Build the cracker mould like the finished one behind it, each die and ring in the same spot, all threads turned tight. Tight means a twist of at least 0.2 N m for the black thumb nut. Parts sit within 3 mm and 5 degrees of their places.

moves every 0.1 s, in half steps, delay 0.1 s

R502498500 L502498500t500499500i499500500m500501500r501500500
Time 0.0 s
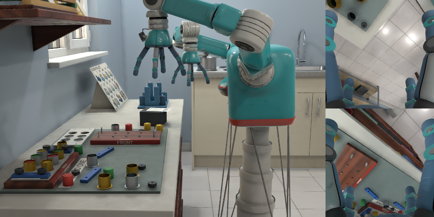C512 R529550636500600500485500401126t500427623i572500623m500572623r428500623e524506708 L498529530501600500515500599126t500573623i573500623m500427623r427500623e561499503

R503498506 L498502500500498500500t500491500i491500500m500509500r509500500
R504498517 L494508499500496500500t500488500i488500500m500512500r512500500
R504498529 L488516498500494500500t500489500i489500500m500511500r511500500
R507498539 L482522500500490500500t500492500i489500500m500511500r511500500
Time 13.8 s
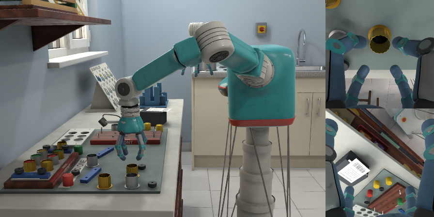C512 R541550715500600500485500401126t500427623i572500623m500572623r428500623e569514780 L476594529501600500432500573050t500531623i532500623m500468623r468500623e537507511

hold
L500500502
L499516504
L499534504
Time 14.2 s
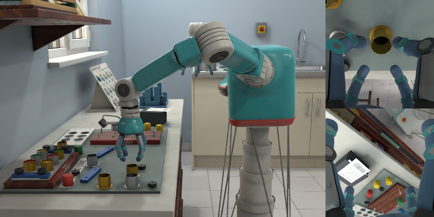C512 R542550715500600500485500401126t500427623i572500623m500572623r428500623e569514780 L476596529500600500432500573050t500531623i532500623m500468623r468500623e536507511

L499540504
L502538502
L502528500
L502520500500500502500
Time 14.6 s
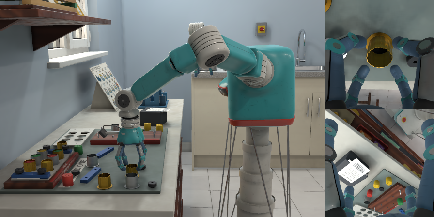C512 R541550715500600500485500401126t500427623i572500623m500572623r428500623e569514780 L476604530501600500431500573050t500531623i532500623m500468623r468500623e533510512

hold
hold
hold
L500498500t500493500i495500500m500508500r505500500
Lt500491500m500510500
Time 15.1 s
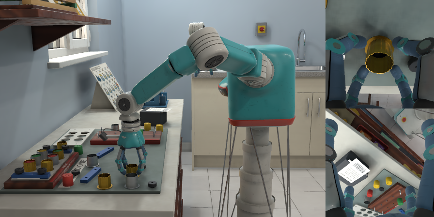C512 R542550715500600500485500401126t500427623i572500623m500572623r428500623e569514780 L475605530500600500431500573048t500530623i531500623m500469623r469500623e533511512

Lt500496500i495500500m500505500
Lt500496500i495500500m500505500r505500500
Li495500500m500501500r505500500
Li495500500
